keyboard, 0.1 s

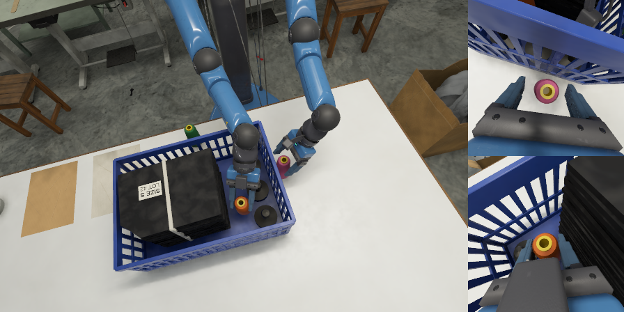R -64 762 212, -13 72 -68, -98 0 18, 48. L 81 780 362, -48 86 -18, -35 -1 94, 80. Camera 885, -10 89 45, 99 12 0

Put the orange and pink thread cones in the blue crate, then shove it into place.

R> f7 x10 L> a1 f3
